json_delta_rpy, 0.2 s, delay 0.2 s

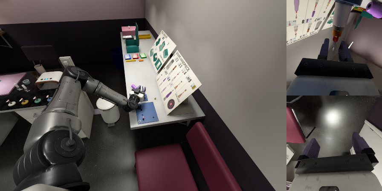R 443 -438 21, 0 0 -100, 0 -100 0, 94. L 443 623 105, 76 65 -4, -65 76 0, 30. Base. Head 65 46. Camera 194 73 662, 30 63 -72, 91 -43 0

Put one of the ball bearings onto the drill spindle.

{"left": {"position": {"x": -13.6, "y": -15.5, "z": 7.6}, "rotation": {"roll": -9.7, "pitch": -1.7, "yaw": 4.6}}}
